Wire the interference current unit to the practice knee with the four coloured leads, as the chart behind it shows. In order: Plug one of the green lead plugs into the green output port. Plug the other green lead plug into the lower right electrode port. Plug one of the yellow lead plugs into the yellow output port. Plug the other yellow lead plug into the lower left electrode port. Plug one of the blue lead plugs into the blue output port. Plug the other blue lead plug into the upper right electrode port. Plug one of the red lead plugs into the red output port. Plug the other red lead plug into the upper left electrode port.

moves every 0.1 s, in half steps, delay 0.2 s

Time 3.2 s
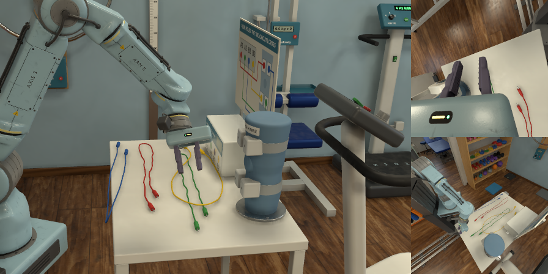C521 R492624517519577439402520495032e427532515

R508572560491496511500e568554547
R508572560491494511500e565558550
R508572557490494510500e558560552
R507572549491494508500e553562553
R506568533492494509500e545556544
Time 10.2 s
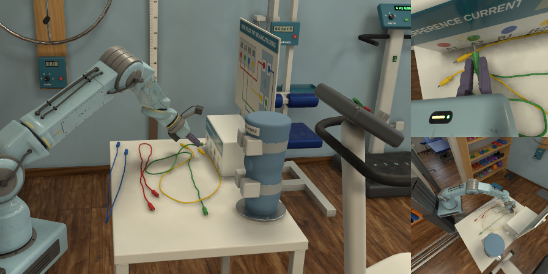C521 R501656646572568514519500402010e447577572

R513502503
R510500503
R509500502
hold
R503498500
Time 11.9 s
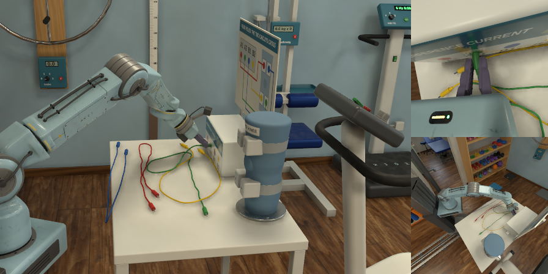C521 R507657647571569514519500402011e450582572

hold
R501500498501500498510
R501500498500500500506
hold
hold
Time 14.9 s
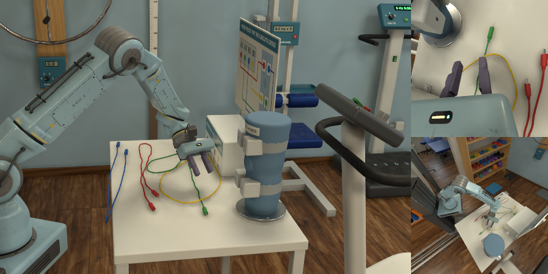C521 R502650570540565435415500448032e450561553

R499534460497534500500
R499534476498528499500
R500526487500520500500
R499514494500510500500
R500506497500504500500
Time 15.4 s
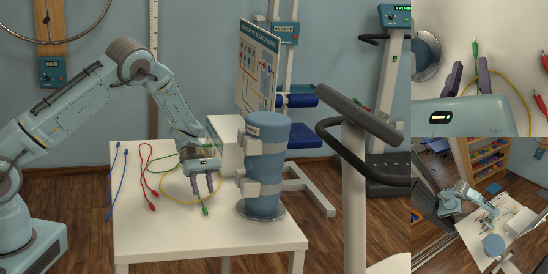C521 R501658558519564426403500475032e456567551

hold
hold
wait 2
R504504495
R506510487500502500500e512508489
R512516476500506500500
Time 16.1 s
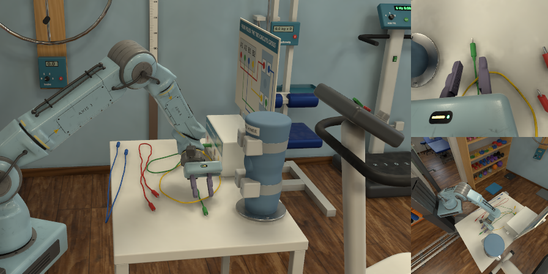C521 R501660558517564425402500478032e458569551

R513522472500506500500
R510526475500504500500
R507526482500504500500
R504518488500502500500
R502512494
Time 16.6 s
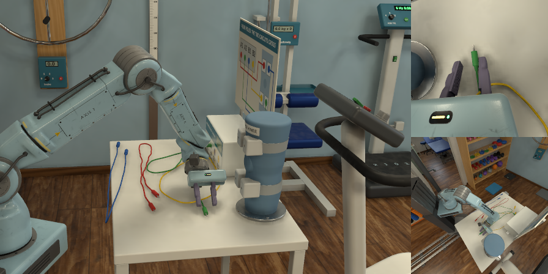C521 R504665552514564425402500482032e462573548

R500506497
hold
R501504498500500500468
hold
hold
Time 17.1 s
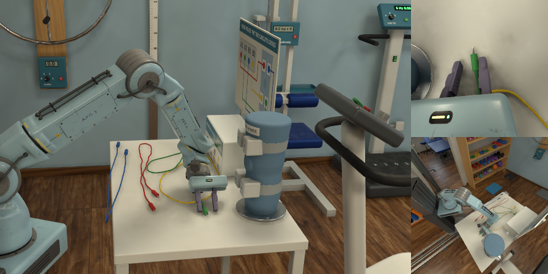C521 R504667550514564424402500483030e463573548

hold
hold
hold
hold
hold
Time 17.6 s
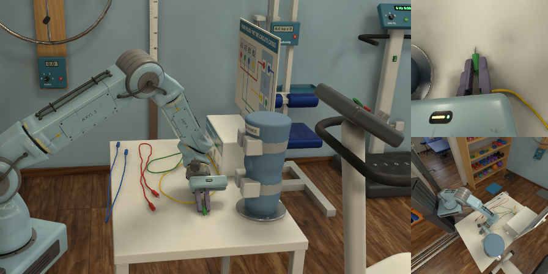C521 R504667550514564424402500483011e463573548

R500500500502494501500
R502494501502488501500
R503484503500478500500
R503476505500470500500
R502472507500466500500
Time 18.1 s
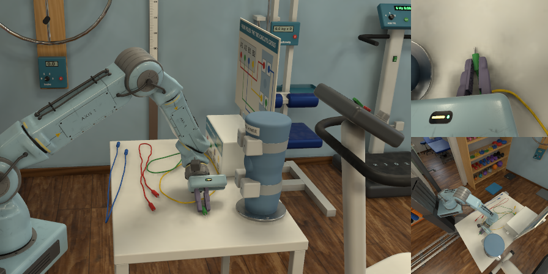C521 R505666550518564426403500477010e462572547

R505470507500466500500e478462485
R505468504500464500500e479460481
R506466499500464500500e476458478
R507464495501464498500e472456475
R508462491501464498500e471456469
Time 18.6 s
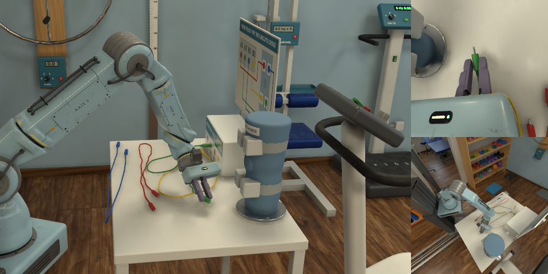C521 R506657552543564436417500444012e455560543

R507462488500464500500
R508464483500464500500
R508466481500464500500
R507470475500464500500
R508474473500464500500
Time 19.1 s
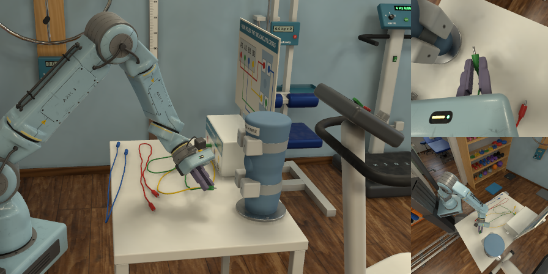C521 R508648548561564453439500421011e448550536

R510478472500464500500
R513484477501464498500
R517492485501464498500
R521502496500464500500e504496463
R523506506500464500500e513504464
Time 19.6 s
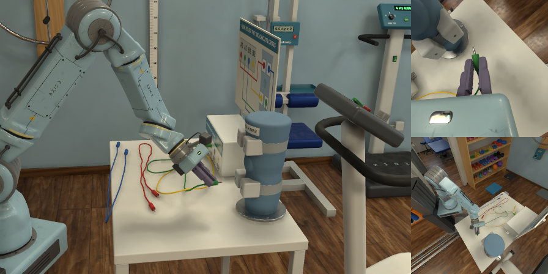C521 R511642542573564476469500405011e441542525

R525510510500464500500
R525510510500464500500
R524508509502466501500
R519508508503468500500
R513506506501476498500
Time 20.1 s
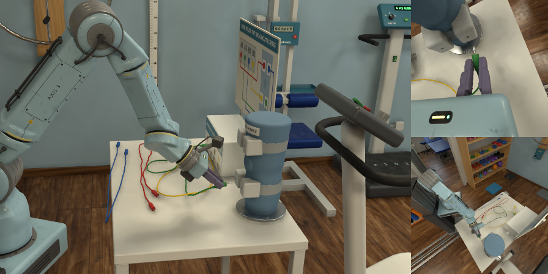C521 R518644544577564504505500400011e445543514

R510504503500484500500
R505502504500492500500
hold
hold
hold
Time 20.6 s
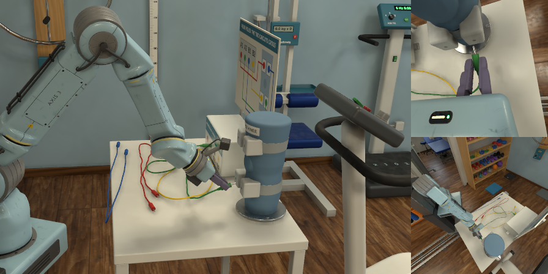C521 R520645545576564514519500402011e447545508

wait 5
R503500500
hold
hold
hold
R490498500
R480500497e496496486
R479514494e510508475
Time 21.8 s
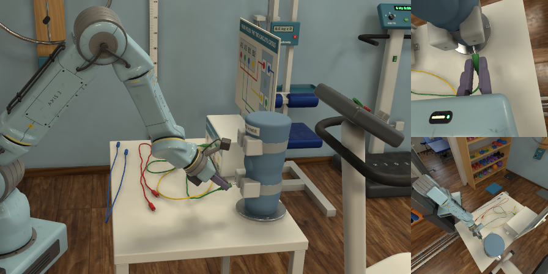C521 R520645545576564514518500402011e447544508

R486536492e527524476
R498558496e554550464
R507572501e578582432
R511566499e577598408
R507554498e565608393
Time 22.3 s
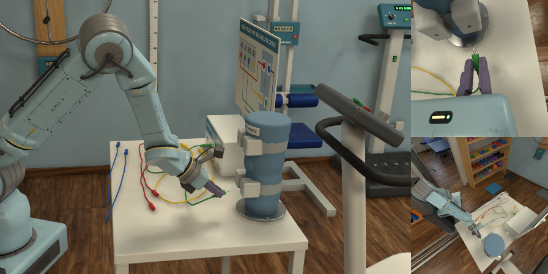C521 R516652544576564514519500402011e453550503

R503536500500498500500e550616386
R504522498e536622385
R503506497501500498500
hold
hold
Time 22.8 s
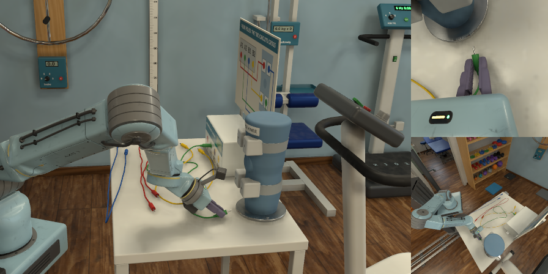C521 R518666543575565514519500402011e469580475

hold
hold
R497492497500500500521
R493484497e492490491
R485470493e483480486
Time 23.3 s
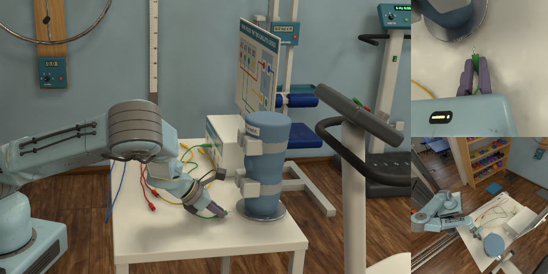C521 R518666543576564514519500402011e469581473

R479460491499502502500e477468487
R474466487499504502500
R472486487502506501500
R480502489
R489512494500502500500
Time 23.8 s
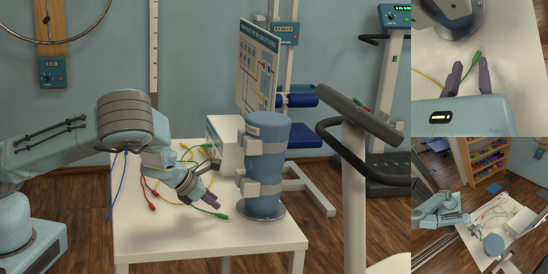C521 R513658541575565513517500401032e465575470

hold
hold
R498500499
hold
hold
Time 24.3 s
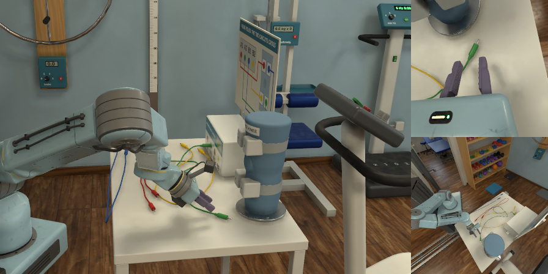C521 R511659540575565512515500401032e465576470

hold
R502500501500508500500
R503502503500516500500e511504522
R508502506499524502500
R508502506499532502500
R508502509500536500500
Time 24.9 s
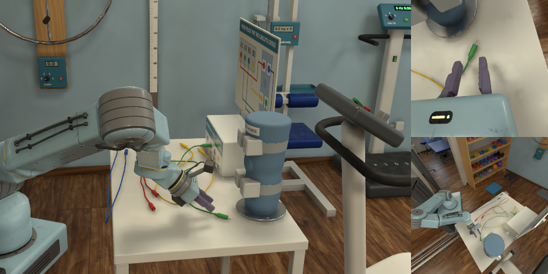C521 R512660540576565503504500400032e467576474

R507504508500538500500e522506556
R507504508500538500500e520510555
R507504508498538499500e519508553
R508506506497534500500
R509512505499530502500
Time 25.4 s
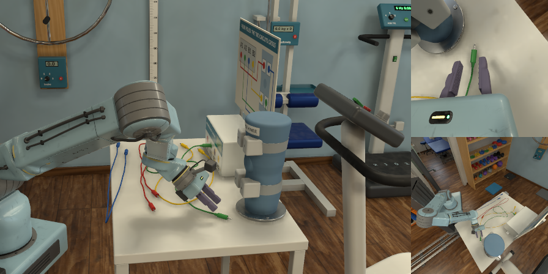C521 R513660542573564477469500405032e472577489

R512522502500522500500
R515532497500512500500
R512528497
R507520498
R503508500
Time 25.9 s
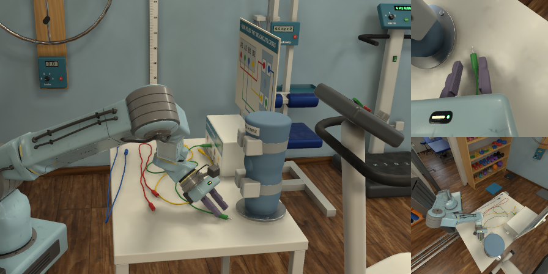C521 R517666542567565464453499412032e476582497

hold
R501502498500500500468
hold
hold
hold
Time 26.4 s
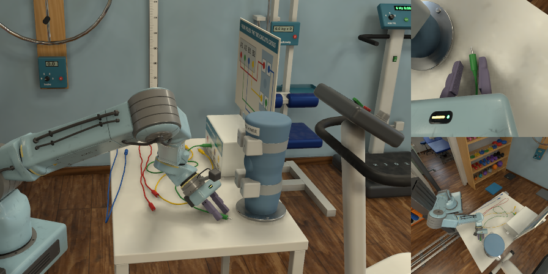C521 R517667542567565464454500411028e476583497

hold
hold
hold
hold
R500492500500498497500
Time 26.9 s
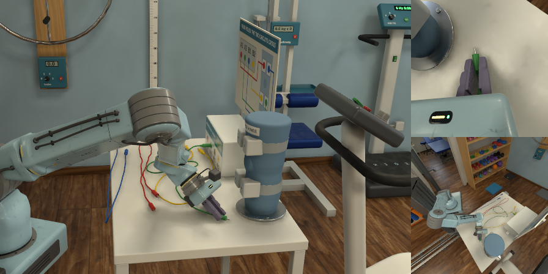C521 R517667542567565464454500411011e476583497

R499478502498494496500
R496460505497490495500
R495450503498486493500
R493450502496484492500
R494458501496484489500
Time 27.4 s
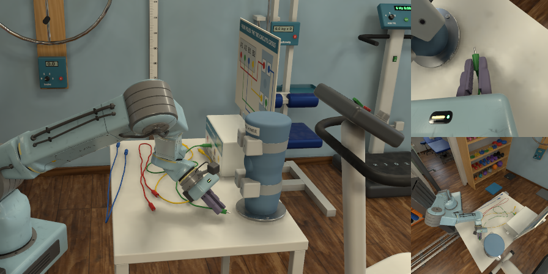C521 R516661543571562467459500409011e474579497

R497466500496484489500e483474486
R496470499498484490500
R494472498498482490500
R496474499498482490500
R496476499499484492500
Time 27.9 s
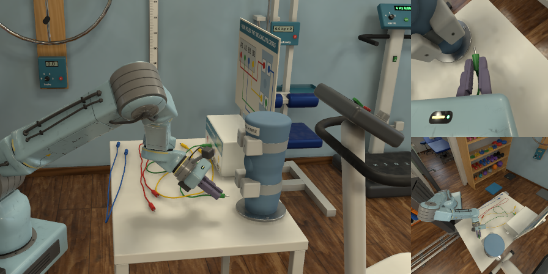C521 R515650543582553479475500403011e468568493

R494478501499484494500
R494482501500484500500
R493484499501482506500e483490461
R493486499501484508500e483492458
R493488499500484510500
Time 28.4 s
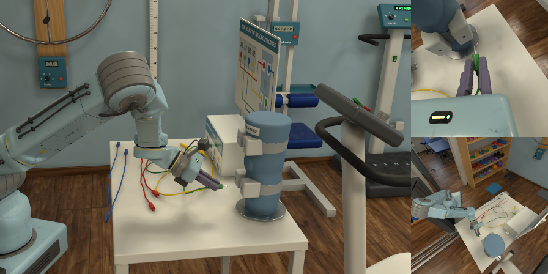C521 R513645543586550490489500401011e464564489

R493490499500482510500
R496490499501482511500
R502494501501484511500
R513502506500484510500
R529512508500484510500
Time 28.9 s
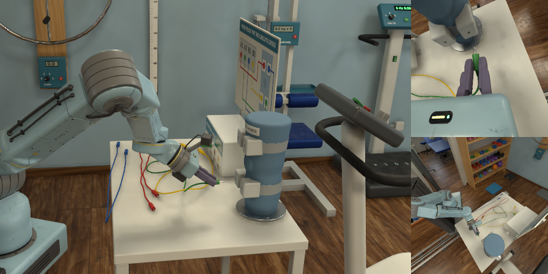C521 R512642543581559504505500400011e458561479

R539516509501484508500e515528478
R535514508501488506500e514526486
R522510505499492504500e511518493
R510504503
hold
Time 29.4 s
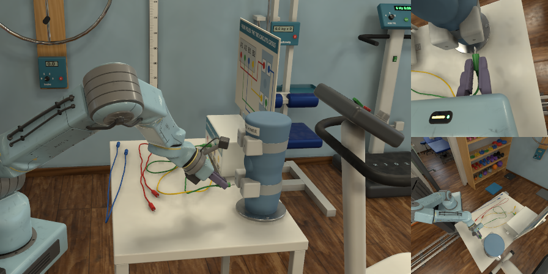C521 R520645545575565514518500402011e460566473

hold
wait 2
R502502501
R504506501
R507508501
R509508502
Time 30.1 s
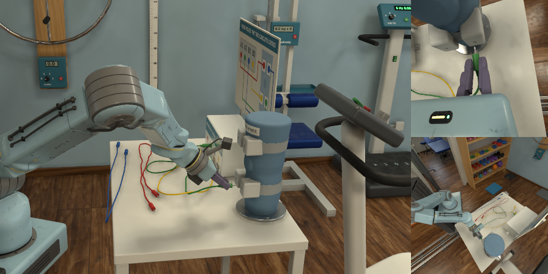C521 R521646545575565514519500402011e461567473

R509508502
R509506502
R510502500
R512500502
R512500502
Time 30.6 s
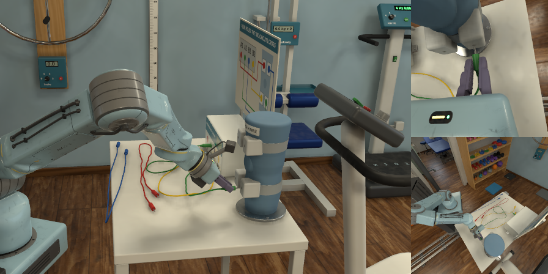C521 R523648545575565514519500402011e462569474

R512500502
R512500502
R513500503
R514500501
R516500503
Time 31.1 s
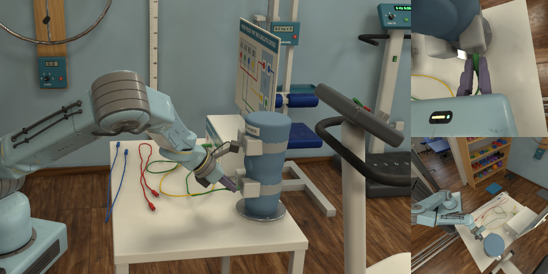C521 R526648546574565514519500402011e463569474

R520500503
R520500503
R512500502
R507500501
R503500500
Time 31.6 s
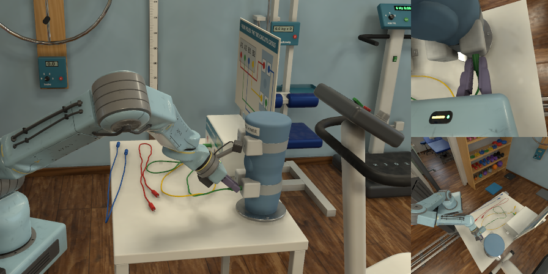C521 R527648546574566514519500402011e464570475

R500498500
hold
hold
R500498500501500498510
R500498500501500498506
hold
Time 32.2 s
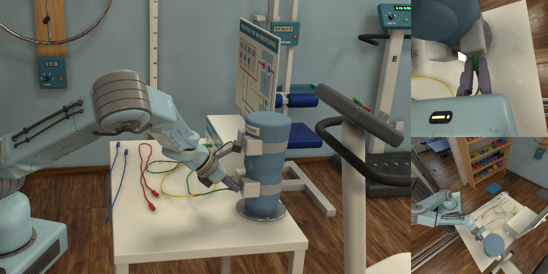C521 R527648546574566514519500402011e463569475

hold
R497500500500500500515e500504497
R493496497e497500495
R484488497e489488494
R472478500500496500500e481476492
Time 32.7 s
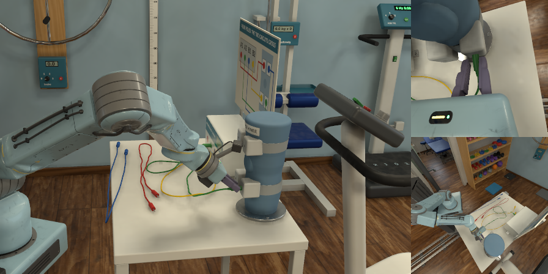C521 R527648546575565515519500402018e463570475

R457476512499490502500e478474492
R450482534499480502500
R452492556499472502500
R459502570499466502500
R467508579499464504493e520514523
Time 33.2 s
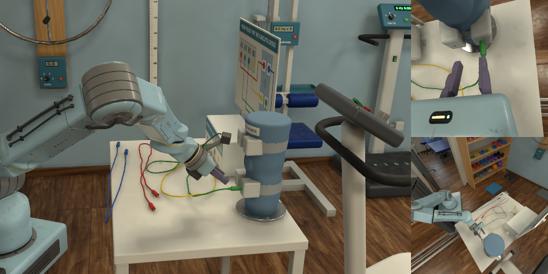C521 R518643549573566520527500404032e459565473

R478514585499464504500e529522528
R490520587497464503500e532526536
R500526582499464502500
R507530580500462503500
R512534574497462503500
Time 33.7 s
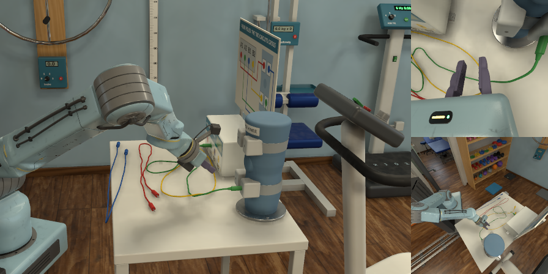C521 R510646573559568543559500420025e467570483

R515536564497464503500
R512542548499466502500
R509540530499470502500e519524528
R503532518499478502500e512516520
R502518510500486500500
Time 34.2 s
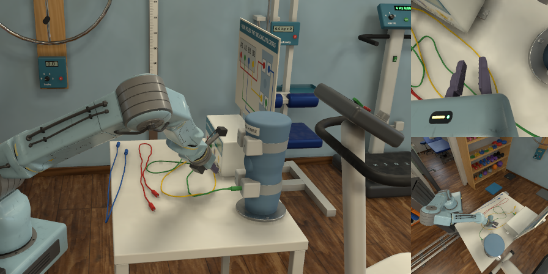C521 R513657590540570559583500444025e473577495

hold
R501502498
hold
hold
hold
hold
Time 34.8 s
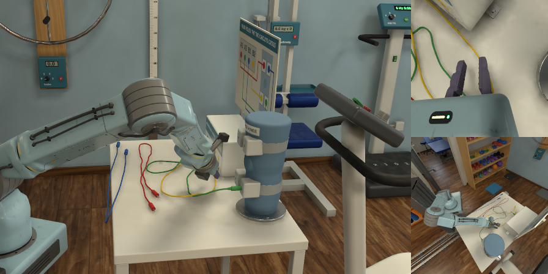C521 R514660592534571562587500451025e474578496

hold
R503504505
R506510512
R511518522
R514522527
R512524523
R509522515
R507516508
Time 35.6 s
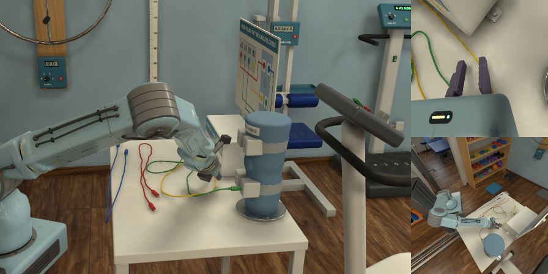C521 R517664597534571562587500451025e477583501

R503512505
hold
R500502500
hold
R500500500500500500475
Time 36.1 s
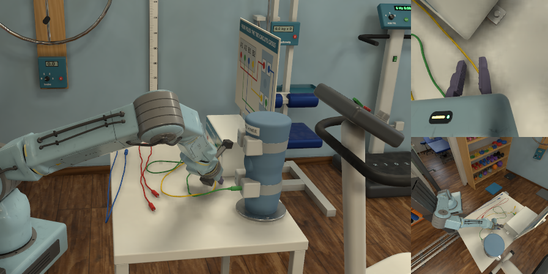C521 R518668598534571562587500451025e478586502

hold
hold
hold
hold
hold
